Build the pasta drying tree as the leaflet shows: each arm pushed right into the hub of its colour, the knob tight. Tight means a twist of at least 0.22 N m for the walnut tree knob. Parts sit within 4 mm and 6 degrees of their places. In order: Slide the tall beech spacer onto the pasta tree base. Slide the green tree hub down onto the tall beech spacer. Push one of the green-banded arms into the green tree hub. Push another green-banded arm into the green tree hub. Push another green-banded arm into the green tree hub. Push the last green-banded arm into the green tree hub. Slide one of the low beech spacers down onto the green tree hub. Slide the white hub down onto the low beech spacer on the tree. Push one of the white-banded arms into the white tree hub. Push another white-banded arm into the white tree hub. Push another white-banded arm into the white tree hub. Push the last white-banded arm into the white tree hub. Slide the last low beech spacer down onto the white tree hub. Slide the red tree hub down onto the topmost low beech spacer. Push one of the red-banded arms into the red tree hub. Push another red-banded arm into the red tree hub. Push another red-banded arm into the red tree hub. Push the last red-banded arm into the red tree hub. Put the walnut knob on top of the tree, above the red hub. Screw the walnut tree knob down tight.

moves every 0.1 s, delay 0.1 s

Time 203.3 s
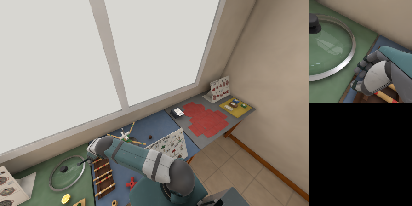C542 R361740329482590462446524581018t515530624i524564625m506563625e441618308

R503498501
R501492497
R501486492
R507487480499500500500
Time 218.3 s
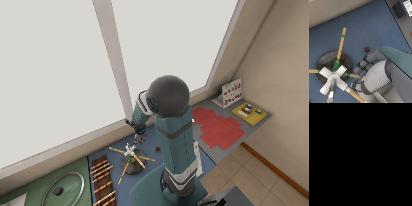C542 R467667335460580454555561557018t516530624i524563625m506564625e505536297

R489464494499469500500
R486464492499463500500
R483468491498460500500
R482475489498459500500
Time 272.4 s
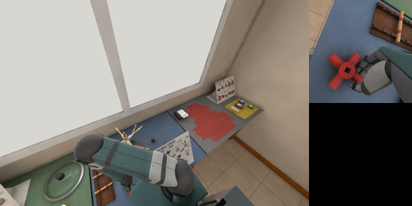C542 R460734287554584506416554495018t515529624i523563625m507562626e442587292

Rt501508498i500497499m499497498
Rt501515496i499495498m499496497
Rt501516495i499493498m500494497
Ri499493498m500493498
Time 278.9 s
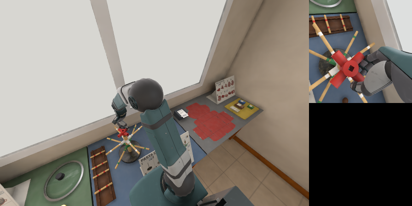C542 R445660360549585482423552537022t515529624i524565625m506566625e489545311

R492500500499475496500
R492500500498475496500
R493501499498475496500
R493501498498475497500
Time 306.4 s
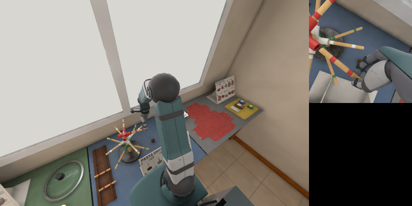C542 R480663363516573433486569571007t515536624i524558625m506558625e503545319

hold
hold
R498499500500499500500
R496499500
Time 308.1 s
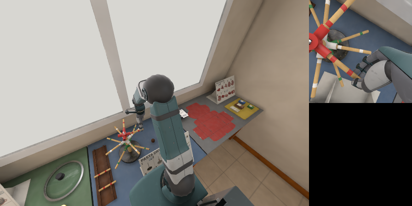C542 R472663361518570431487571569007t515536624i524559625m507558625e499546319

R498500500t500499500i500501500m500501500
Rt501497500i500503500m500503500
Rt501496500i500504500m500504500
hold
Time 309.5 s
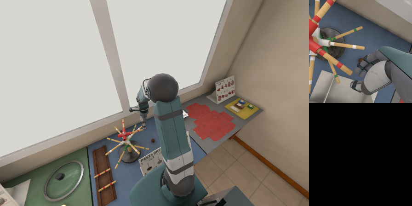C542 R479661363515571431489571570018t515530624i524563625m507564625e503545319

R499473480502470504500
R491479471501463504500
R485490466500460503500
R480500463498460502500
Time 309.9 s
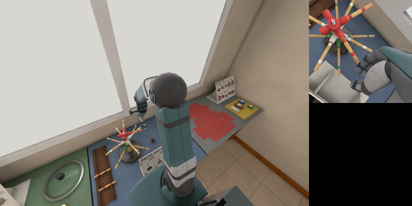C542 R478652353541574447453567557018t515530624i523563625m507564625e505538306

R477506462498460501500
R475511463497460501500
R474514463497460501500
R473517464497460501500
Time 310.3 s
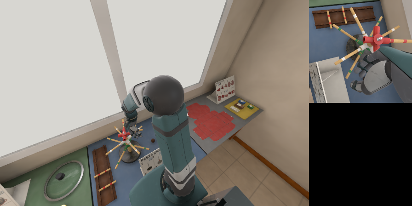C542 R468655338563574475429567519018t515530624i523563625m507564625e500538300

R472519464497460501500
R471521465496460500500
R469522466496460500500
R468524468496460499500
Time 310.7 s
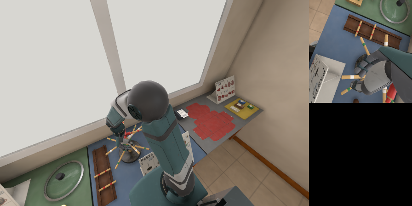C542 R458662326568573506429567479018t515530624i523563625m507564625e493539298

R466527468495460499500
R465530470495460499500
R464532471495460499500
R463535474494461498500
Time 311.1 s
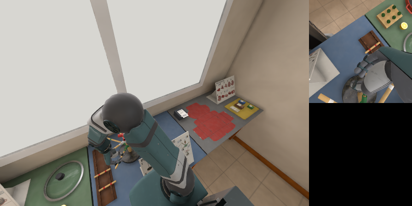C542 R441675312553574540459565436018t515530624i523563625m507564625e473548294

R463539476493461498500
R464544480492460498500
R467549485491461497500
R476555492490461497500
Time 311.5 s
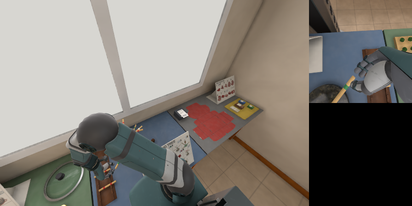C542 R425692304529578556504557418018t515530624i523563625m507564625e455563289

R487560498489463497500
R501559504489467498500
R512555508490473498500
R515541508492481499500
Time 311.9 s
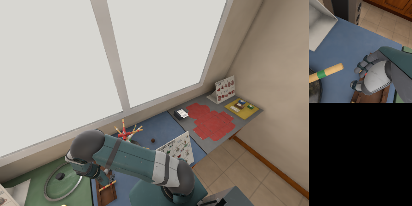C542 R423716304507585552544544422018t515530624i523563625m507564625e444582291

R513527506495488499500
R508513503497494500500
hold
hold
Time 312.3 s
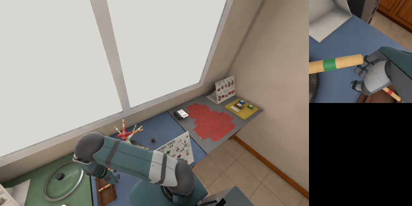C542 R426724305502588548553540425018t515530624i523563625m507564625e442587293

hold
R500509498501502500500
R499517495502503500500
R496516494
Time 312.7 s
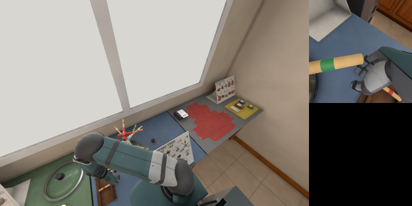C542 R426726305503587549552540425018t515530624i523563625m507564625e442588293

R491509494500499500500
R488504494500497500500
R485501493500497500500
R484500492500497500500
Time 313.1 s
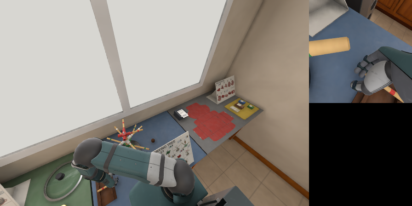C542 R422730302502587549553541426018t515530624i523563625m507564625e439593291

R484500492500497500500
R485500492500497501500
R487500493500498501500
R492500496
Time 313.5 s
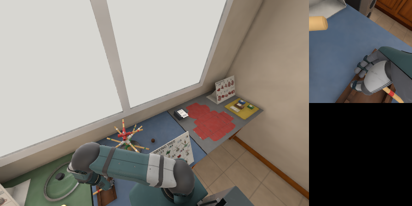C542 R415730298500587549556541428018t515530624i523563625m507564625e438596287

R497499499500499500500
R499492502
R498486505499499500500
R490487511498497500500
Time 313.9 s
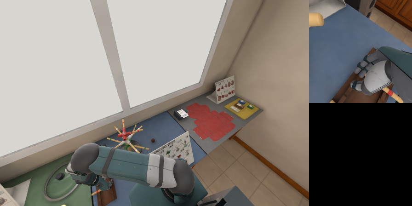C542 R414727299499587549557541429018t515530624i523563625m507564625e439594287

R481494518496494500500
R477498528496495501500
R479499534496497501500
R488499540498503501500
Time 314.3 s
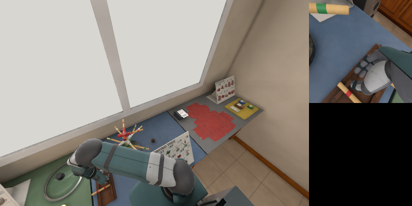C542 R405725310496590544561537430018t515530624i523563625m507564625e439597294

R497500541499507500500
R506502534500508500500
R512506523500507500500
R510510512
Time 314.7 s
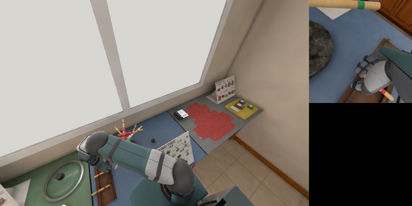C542 R407726324500590543554536424018t515530624i523563625m507564625e441600304

R504513504
R495510496
R488505492500498500500
R486501490500497501500
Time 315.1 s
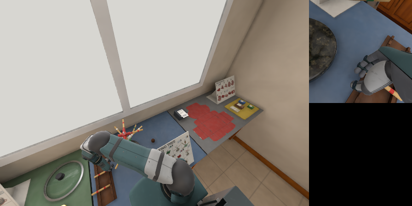C542 R406730324500590544554536424018t515530624i523563625m507564625e440604304

R487500492500497501500
R491499495
hold
hold
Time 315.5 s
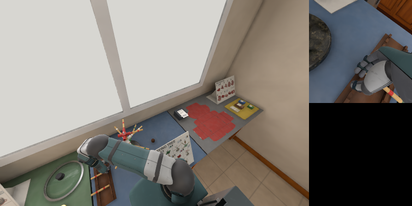C542 R402730322499590544556537426018t515530624i523563625m507564625e439606302

hold
hold
hold
R501500501
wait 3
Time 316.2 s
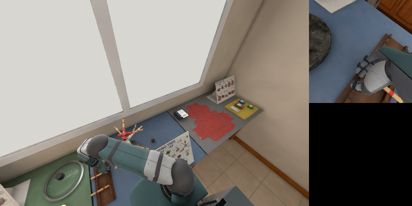C542 R402730322498590544556537426018t515530624i523563625m507564625e439606302

R500491499
R498483497
R491481489502500503500
R482486479503501505500
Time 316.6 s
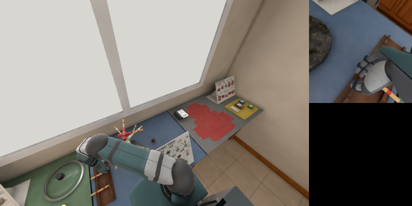C542 R402726321498590544556538426018t515530624i523563625m507564625e440601300

R473491468505501507500
R467495461505500509500
R468501461504500510500
R471506466503501509500
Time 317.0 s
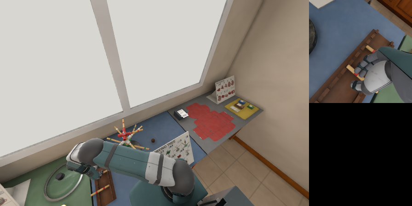C542 R390722307489586550551548428018t515530624i523563625m507564625e438600289

R477509476502501507500
R484509485501501505500
R493506494
hold
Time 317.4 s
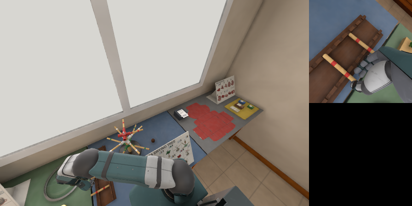C542 R381725299483584552545554429018t515530624i523563625m507564625e436603285

R500500500
hold
R500501501
R500510502
R500518504
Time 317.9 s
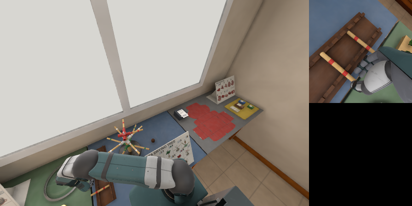C542 R380726298482583552545554429018t515530624i523563625m507564625e436605285

R499520505
R498515506500501501500
R499508504
hold
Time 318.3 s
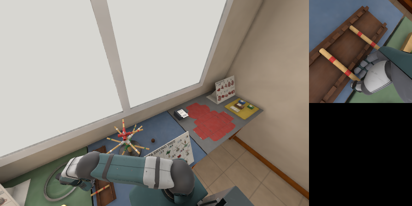C542 R380733300482583552544554429018t515530624i523563625m507564625e436611286

hold
Ri501502501
Rt500504500i501497501m500495500
hold
Rt500504500i500496500m500495500
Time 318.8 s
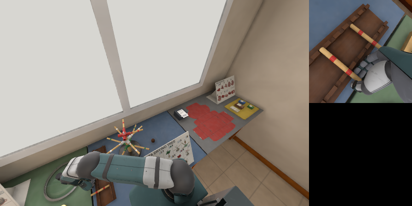C542 R380733300482583552544555429014t515532624i524560625m507561625e435611286

Rt500504500i500494500m500495500
Rt500499500i500499500m500495500
Rt500501500i500498500m500499500
Rt500506499i499497499m499499499
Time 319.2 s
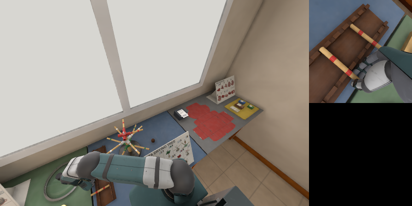C542 R380733300482583552544555429010t515533625i524558626m507557626e436611286

Rt501511497i499495498m499498498
Rt501512496i499494498m500496498
hold
Rt501511497i498493498m500494498
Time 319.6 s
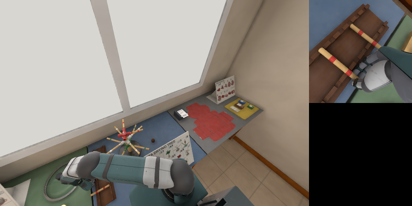C542 R380733300482583552544555429007t515535624i524557626m506557625e436611286

hold
R500497500
R500491501
R500486501
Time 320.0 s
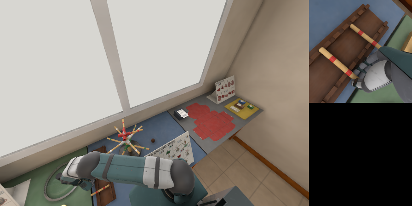C542 R380733300482583552544555429007t515535625i524557626m507557625e436610286

R500486500
R501491499
R500496500
hold
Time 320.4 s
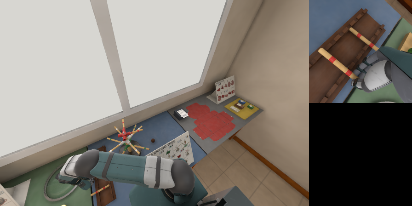C542 R380728300482583552544555429007t515535625i524557626m507557625e436606286

hold
hold
R503488506500501501500
R507475514500502502500
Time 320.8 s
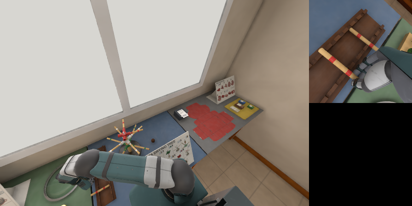C542 R380728301482583552544555429007t515535625i524557626m507557625e436605286

R511460523500503503500
R514452529500503504500
R515447532500504504500
R516446533501505504500
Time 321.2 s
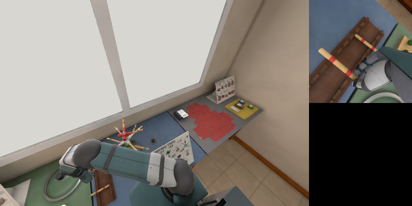C542 R385711311479582554538557427007t515535625i524557626m507557625e443585292

R516445532501505504500
R516445532501505504500
R516445531501505504500
R517445531501505504500
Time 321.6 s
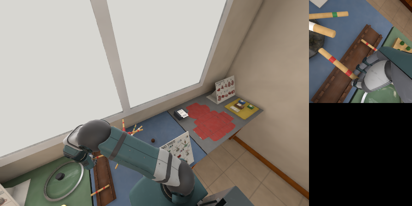C542 R391688324478580556529560426007t515535625i524557626m507557625e455566297

R518445531501506504500
R519448529501506504500
R517457524501506503500
R515468518501505502500
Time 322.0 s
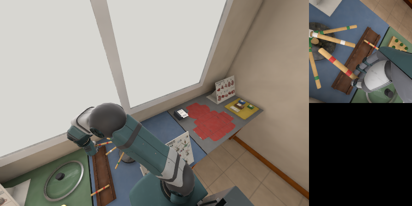C542 R399666336477577560519564425007t515535625i524557626m507557625e468553299

R514485512500504501500
R514498508500503500500
R509503504500502500500
hold
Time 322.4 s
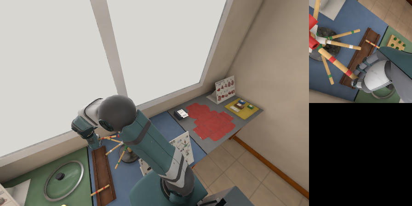C542 R405661340479576561515564425007t515535625i524557626m507557625e473550299

hold
hold
R502501501
R504500502
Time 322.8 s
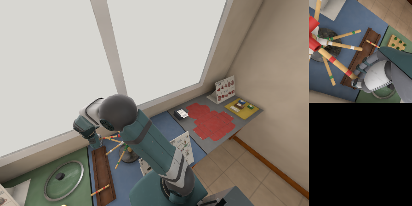C542 R405661341480576561514564425007t515535625i524557626m507557625e473550299

R505500503500501500500
R505500503
hold
hold
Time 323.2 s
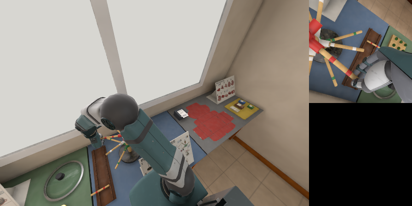C542 R407662342480576561514564425007t515535625i524557626m507557625e474549300

hold
hold
R506501500500499500500
R511503501501498500500
R515503502
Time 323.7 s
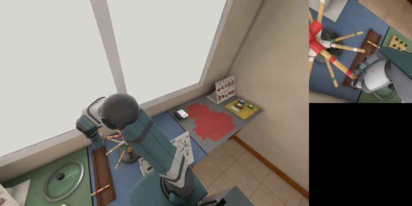C542 R408662342480576561514564425007t515535625i524557626m507557625e474549300

R514502504t500509497i500496498m499497498
R509501503500501500500t500503499i500499499m500499499
Rt500499500i500501500m500501500
Rt501497500i499503500m500503500
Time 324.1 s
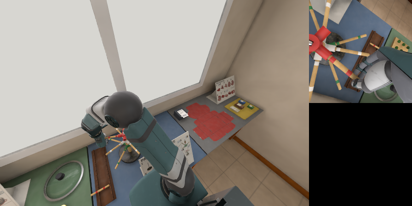C542 R413663343479576562514565425009t514534625i524558626m507557625e477548300

Rt501495500i500505500m500505500
Rt501495500i500506500m500506500
Rt500498500i500504500m500504500
hold
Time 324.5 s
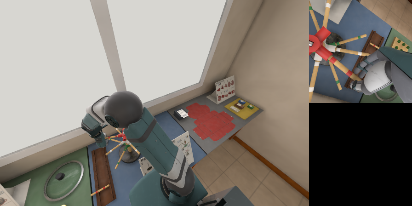C542 R413663343479576562514565425019t515529625i524563626m507563625e477548300

hold
Rt500501500
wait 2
R490499497500498500500
R479498494500496500500
R477502490500496500500
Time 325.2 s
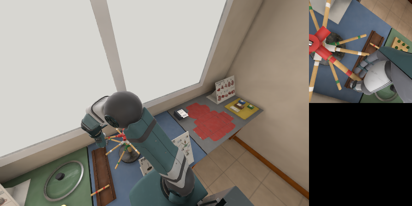C542 R411662342479576562515565425019t515530625i524564626m507564625e476548300

R482507486500497500500
R489517479500497500500
R493527470499497499500
R494536463499496499500
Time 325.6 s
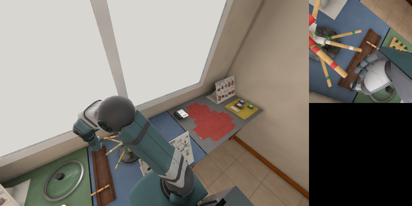C542 R403667335476576560519564426019t515530625i524564626m507564625e469552297

R493540458499495499500
R493542456499495499500
R493542455499496499500
R493542456499496499500
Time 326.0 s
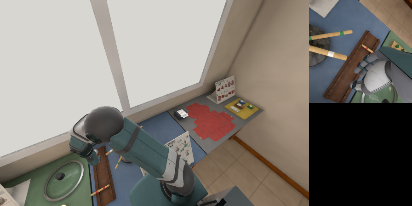C542 R400684318474578557525563426019t515530625i524564626m507564625e459560292

R492542456500495499500
R492541456500495499500
R493542455500495499500
R493542455500495499500
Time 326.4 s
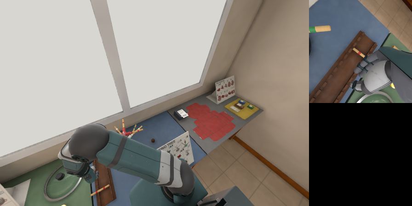C542 R397701300472579555531562428019t515530625i524564626m507564625e449571283

R493541457500495499500
R494539459500496499500
R495536463500496499500
R496527471
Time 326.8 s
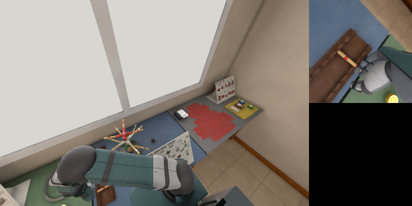C542 R394718282470579553536561429019t515530625i524564626m507564625e441585274

R497518480500498500500
R498509490
hold
hold
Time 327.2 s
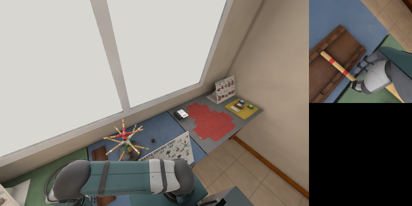C542 R392725275469580552538561430019t515530625i524564626m507564625e440590270

hold
R500509503500500501500
R499519504500500502500
R498520506
